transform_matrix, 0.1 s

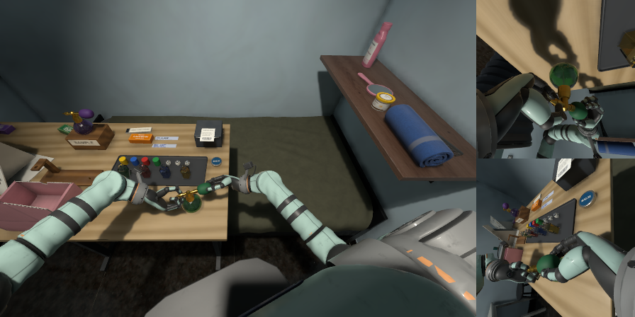R 430 -85 92, 2 100 2, 80 0 -60, 28, tips 14 16 105, 17 57 105, 4 57 105. L 430 -3 93, -8 -100 -1, 49 -5 87, 3, tips 14 -26 90, 15 -47 91, 5 -37 60. Base. Head -24 48. Camera 90 -33 651, 57 -27 -77, -41 -91 2
right matrix: 0.601 0.799 0.017 0.430 -0.030 0.000 1.000 -0.085 0.799 -0.601 0.024 0.092; gripper: 0.028; thumb: 0.014 0.016 0.105; index: 0.017 0.057 0.105; middle: 0.004 0.057 0.105
left matrix: 0.870 0.487 -0.079 0.430 -0.063 -0.050 -0.997 -0.003 -0.490 0.872 -0.013 0.093; gripper: 0.003; thumb: 0.014 -0.026 0.090; index: 0.015 -0.047 0.091; middle: 0.005 -0.037 0.060
base: 0.000 0.000 0.000
head: -0.421 0.837

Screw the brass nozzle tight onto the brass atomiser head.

right matrix: 0.600 0.800 0.018 0.430 -0.029 0.000 1.000 -0.085 0.799 -0.601 0.023 0.092; gripper: 0.013; thumb: 0.015 0.043 0.097; index: 0.017 0.039 0.099; middle: 0.004 0.049 0.102
left matrix: 0.903 0.422 -0.079 0.430 -0.064 -0.048 -0.997 -0.003 -0.424 0.905 -0.016 0.093; gripper: 0.000; thumb: 0.016 -0.035 0.087; index: 0.017 -0.038 0.086; middle: 0.005 -0.037 0.057
head: -0.418 0.836
